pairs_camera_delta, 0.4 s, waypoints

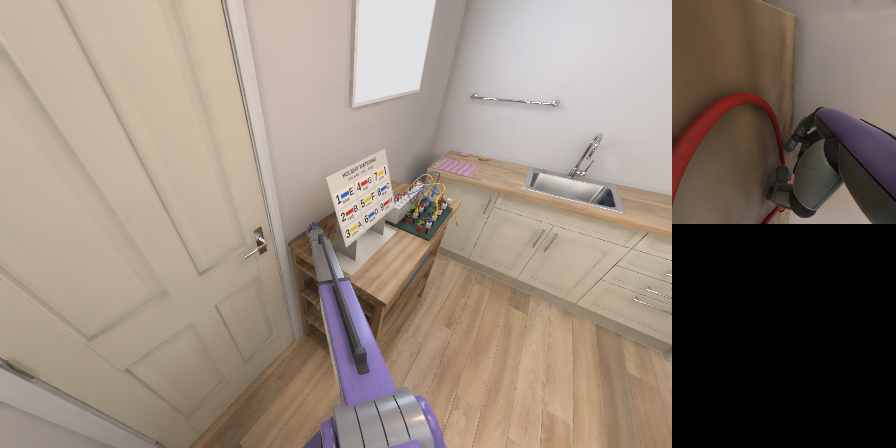R -90 56 1257, 44 12 89, -81 -38 45, 6, tips 17 30 103, 18 66 105, 6 36 87, -8 32 79, -18 32 71. Base. Head -40 36. Camera 1696, 0 -81 -59

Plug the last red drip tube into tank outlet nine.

position x=+0 y=+1 z=+1 rotation rx=-0.1 ry=+0.0 rz=+0.0 grip=-6 thumb thumb_x=+1 thumb_y=+5 thumb_z=+1 index index_x=+1 index_y=-7 index_z=-1 middle middle_x=+0 middle_y=+0 middle_z=+0 ring ring_x=+0 ring_y=-1 ring_z=-1 little little_x=+0 little_y=+0 little_z=+0 | base forward=+0 left=+0 turn_left=+0.0
